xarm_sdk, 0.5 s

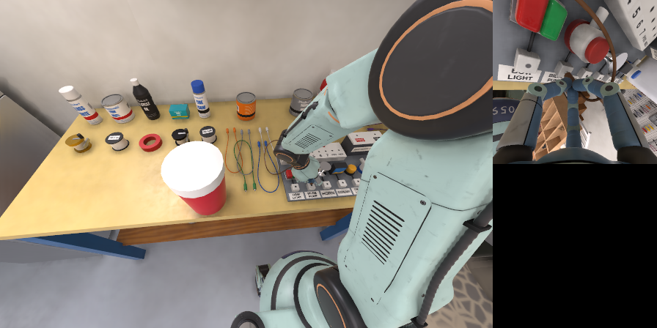R 337 -83 80, 0 -56 -83, 1 -83 56, 3, tips 0 -14 147, 8 0 142, -8 0 142. Base. Head -5 55. Camera 41 204 639, 57 -5 -82, -9 -100 0
arm.set_servo_cartesian([337.3, -82.7, 80.0, 146.2, 0.1, 0.6])
arm.set_gripper_position(20)
arm.move_thumb(0.0, -13.7, 147.3)
arm.move_index(7.8, 0.3, 141.7)
arm.move_middle(-7.5, 0.2, 141.9)
base.move(0.0, 0.0, 0.0)
head.move(-4.9, 54.9)

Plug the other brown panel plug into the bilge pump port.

arm.set_servo_cartesian([335.0, -86.1, 72.9, 146.3, 0.1, 0.6])
arm.set_gripper_position(3)
arm.move_thumb(0.0, -8.4, 145.4)
arm.move_index(-7.3, -4.4, 131.7)
arm.move_middle(8.2, -4.5, 131.9)
base.move(0.0, -0.1, 0.0)
